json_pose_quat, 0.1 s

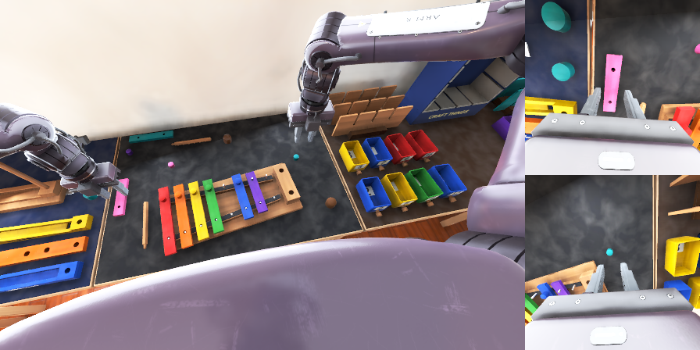R 498 -212 875, 0 0 -100, -10 -100 0, 30. L 458 372 801, 0 0 -100, 2 -100 0, 43. Base. Camera 121 -12 1365, 48 -9 -87, -19 -98 0
{"right": {"position": [0.498, -0.212, 0.875], "rotation": [0.000, -0.999, 0.049, 0.001], "gripper": 0.030}, "left": {"position": [0.458, 0.372, 0.801], "rotation": [0.002, 1.000, 0.011, 0.000], "gripper": 0.043}, "base": [0.000, 0.000, 0.000]}

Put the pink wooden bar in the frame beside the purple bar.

{"right": {"position": [0.498, -0.212, 0.876], "rotation": [0.001, -0.999, 0.049, 0.001]}, "left": {"position": [0.461, 0.373, 0.793], "rotation": [0.002, 1.000, 0.006, -0.001]}}
